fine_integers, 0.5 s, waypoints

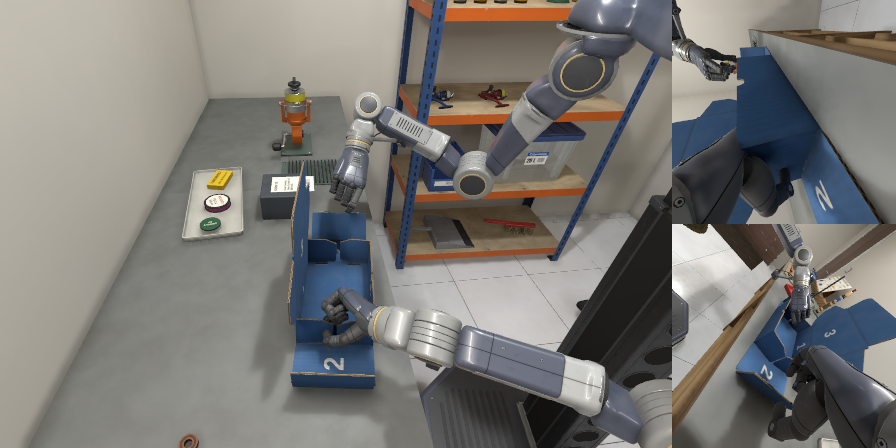R 499 -217 88, 26 8 -96, 0 100 8, 25, tips 16 19 107, 17 74 108, 6 44 74, -10 40 66, -21 39 60. L 534 102 30, 82 8 -57, -11 99 -1, 0, tips 16 -34 107, 20 -48 106, 6 -46 61, -10 -42 56, -22 -42 51. Base. Camera 487 532 616, 4 -79 -61, -100 -6 1
49926,-21657,8818,146,28781,1152,2459,1630,1913,10672,1664,7381,10753,650,4361,7427,-968,4027,6600,-2148,3885,5972,53433,10222,3016,-1252,21745,515,0,1551,-3416,10705,1979,-4808,10638,635,-4627,6078,-988,-4230,5625,-2187,-4215,5089,0,0,0

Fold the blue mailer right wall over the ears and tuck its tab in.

50465,-21166,5545,77,28743,766,1391,1743,2538,10575,1800,6403,10755,651,4359,7423,-971,4030,6565,-2124,3900,5887,53572,9840,1795,-1110,21711,452,0,1863,-4808,9915,2141,-3871,9943,650,-4526,6308,-1000,-4252,5618,-2153,-4216,5077,16,16,1
